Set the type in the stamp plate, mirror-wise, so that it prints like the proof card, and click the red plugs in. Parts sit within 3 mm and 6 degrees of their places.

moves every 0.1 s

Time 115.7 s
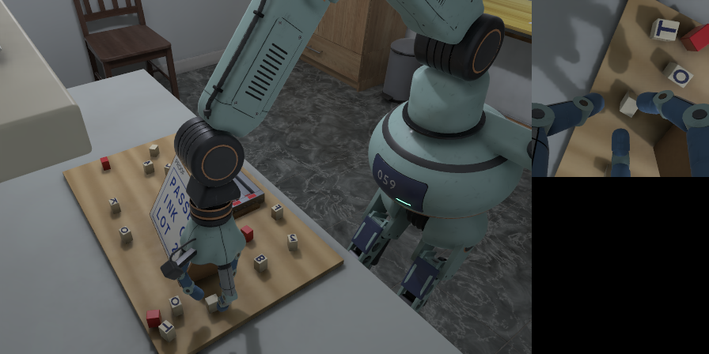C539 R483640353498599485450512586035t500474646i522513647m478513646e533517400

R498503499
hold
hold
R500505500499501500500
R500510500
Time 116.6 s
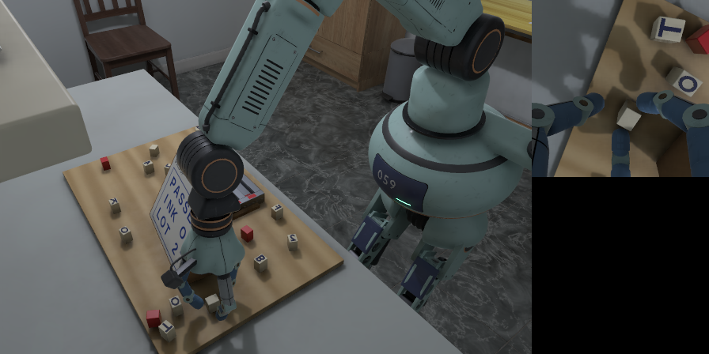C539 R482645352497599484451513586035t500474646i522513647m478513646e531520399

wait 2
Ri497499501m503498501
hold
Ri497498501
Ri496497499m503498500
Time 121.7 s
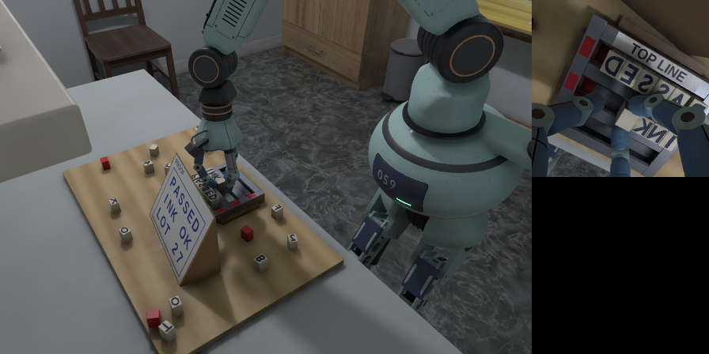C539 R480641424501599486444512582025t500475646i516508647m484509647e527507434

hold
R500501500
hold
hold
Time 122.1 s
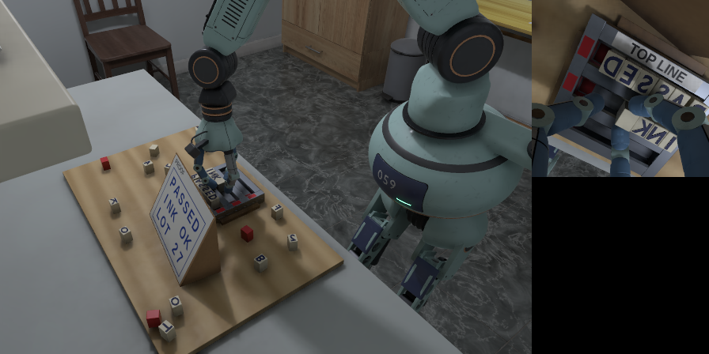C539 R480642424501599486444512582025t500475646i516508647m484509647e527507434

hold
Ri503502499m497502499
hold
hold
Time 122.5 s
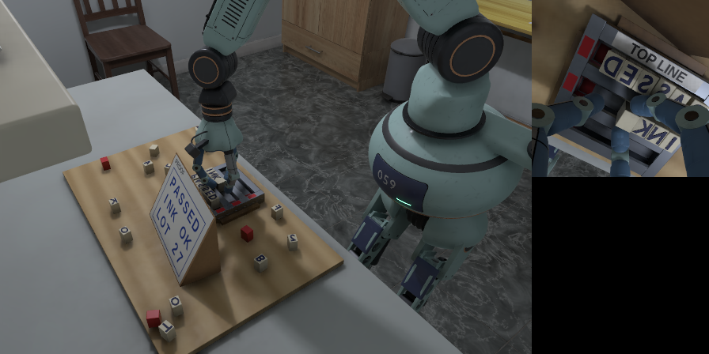C539 R480641424501599486444512582028t500475646i517509646m482510646e527507434

Ri503502500m497502500
Ri505502501m495503501
Ri506503502m496502501
Ri507503502m498501501
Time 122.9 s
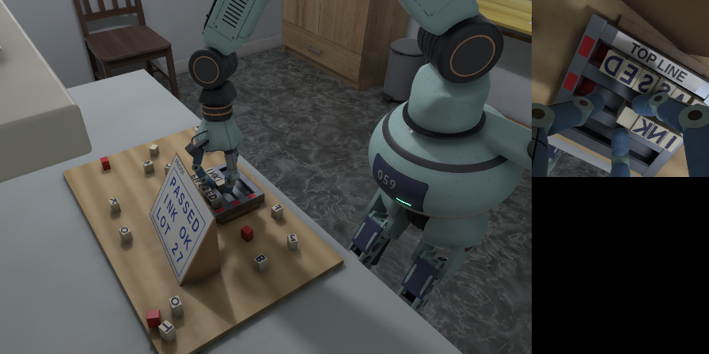C539 R480641425501599486444512582033t500475646i519511646m477513647e527507434

Ri507503502
R499501500500501499500i507503502
Ri508503502
R499501499500500500500i508502502
hold
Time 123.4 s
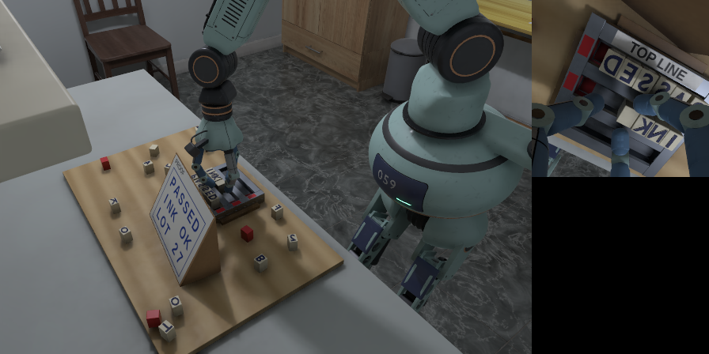C539 R480641425501599486445513583033t500475646i520511646m477513647e527507434

hold
R499500500i503502500m500500499
R499498500
R499494499
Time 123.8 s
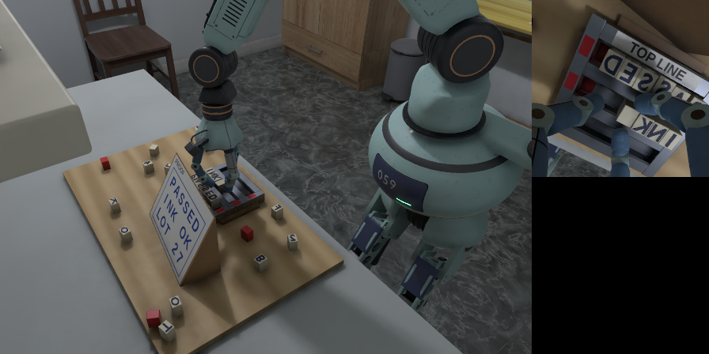C539 R480641425501599486445513583034t500475646i521512646m478513647e527507434

R499489499i503502501
R500483500500499500500i502501501
R500477500500498500500i500500501
R499468497500498500500i499499500
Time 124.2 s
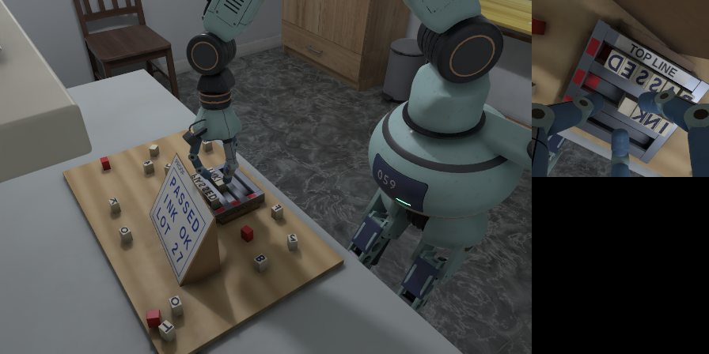C539 R479633424501599486444512582036t500474646i523514647m478513646e532503435

R499460493500496500500
R497456481500489501500
R494457466500481502500
R492468452500473503500
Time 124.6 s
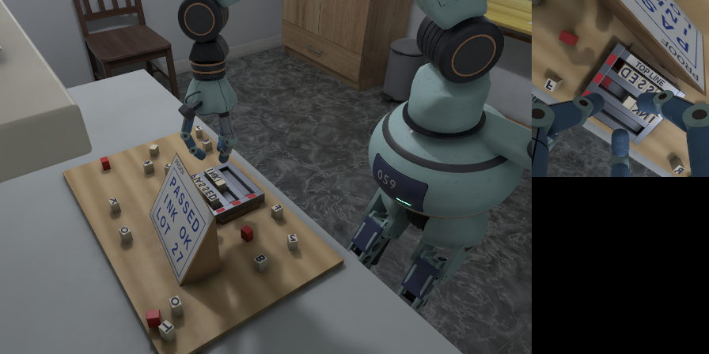C539 R478615416501599486431511571035t500474646i522513647m477513646e542496432

R491481445500467503500
R490491441500465503500
R490496440500465503500
R490501440499465503500
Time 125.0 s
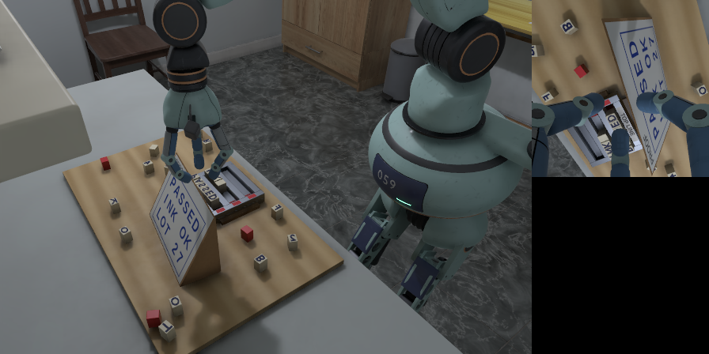C539 R474609391504599488404507527035t500474646i522513647m477513646e540499423

R490505440499465503500
R490511441499465503500
R491518444498467503500
R493529453498472503500
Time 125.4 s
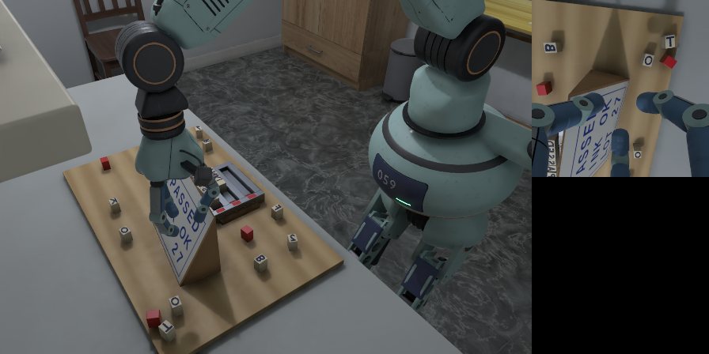C539 R470614365506599490403503475035t500474646i522513647m477513646e533511410

R494539464499479502500
R496542478499487501500
R498540490499494501500
R500534498
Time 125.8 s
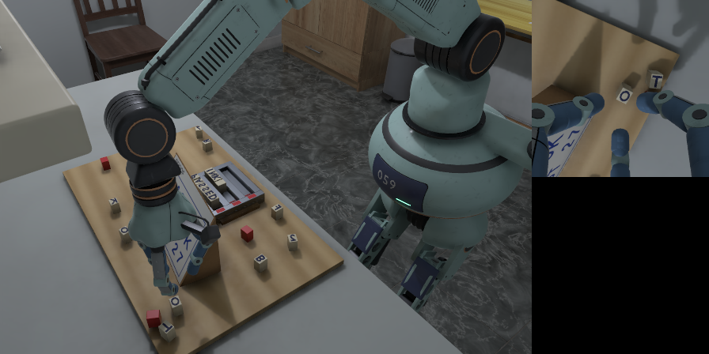C539 R468631354506599490412501453035t500474646i522513647m477513646e526524401

R500526500
R500518500
R500510500
hold
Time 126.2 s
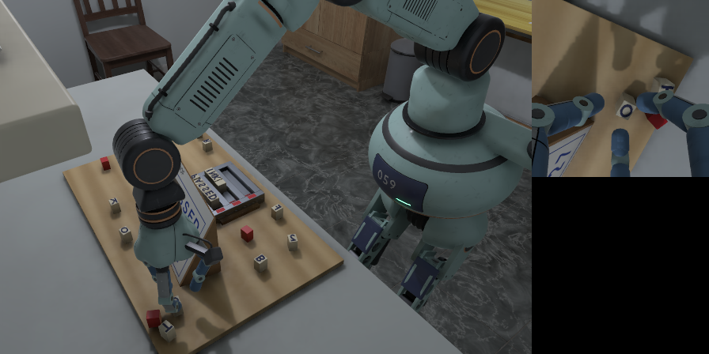C539 R468640353506599490411500453035t500474646i522513647m477513646e524528400

R500501501
hold
hold
R500505500499498500500
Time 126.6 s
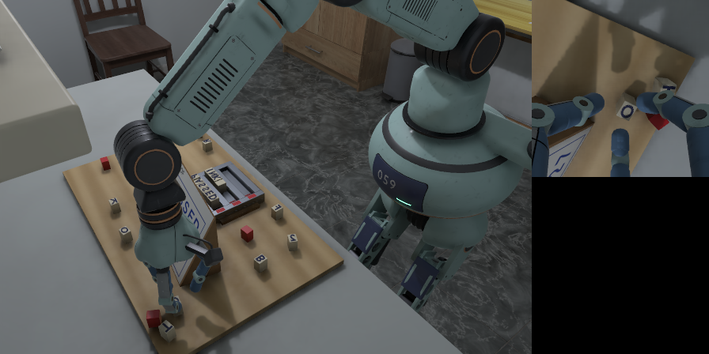C539 R468640354506599489412500453035t500474646i522513647m477513646e524528400

R500510501499496500500
R499512501500497500500
R499510501
hold
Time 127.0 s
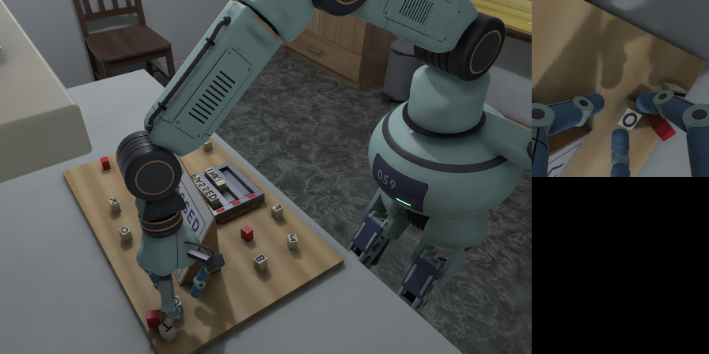C539 R468645354506599489413500450035t500474646i522513647m477513646e523531399

R500501500
hold
hold
Ri497498501m503498501
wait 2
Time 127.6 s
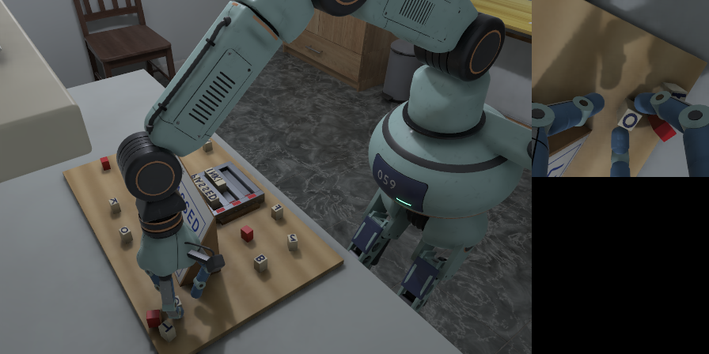C539 R468645354506599489413500450032t500474646i520511648m480512647e523531399

Ri495498499m504498500
Ri495497499m504498499
Ri496498499m504498499
Rm503498499
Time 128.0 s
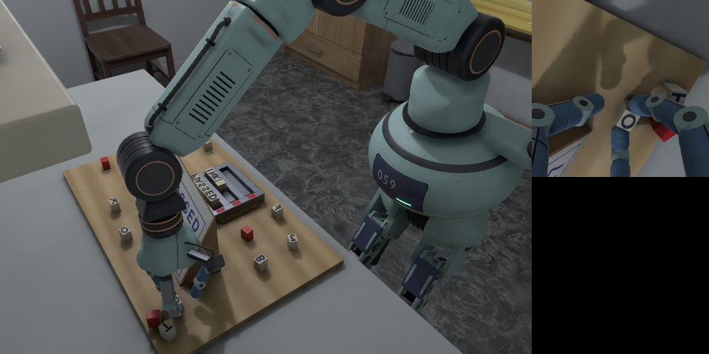C539 R468645354506599489413500450027t500475646i517509647m482510647e523531399

Ri497499499m505498499
Ri495498498
Ri494498498m505499499
Rm506499498
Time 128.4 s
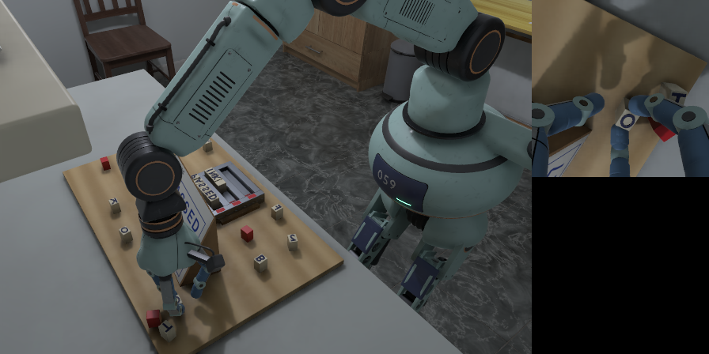C539 R468645354506599489413500450026t500475646i516508647m483509647e523531399

Ri493499498m507499498
Ri493500498m508499497
R501499500
R501495500
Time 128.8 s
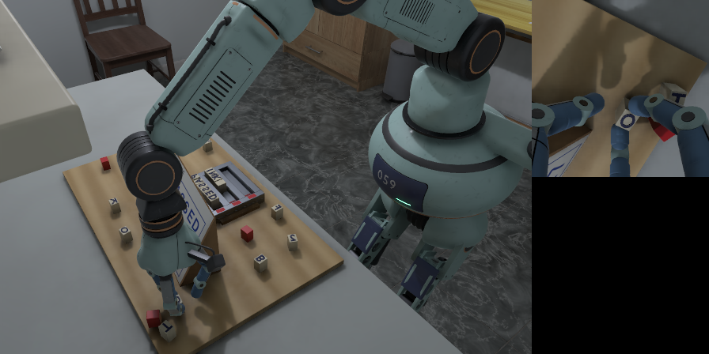C539 R468644354506599489413500450025t500475646i516508647m484509647e523531399

R501486500
R500477501
R500465501
R501456504500502500500
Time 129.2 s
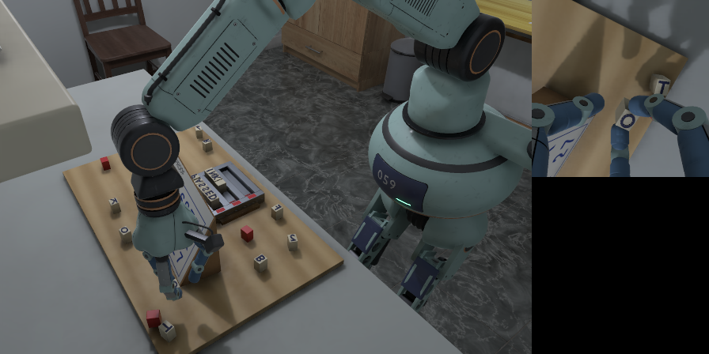C539 R469632354506599489413500450025t500475646i516509647m484509647e525525401

R503448512501508500500
R505446522502514499500
R509454536502523499500
R512466548502531499500
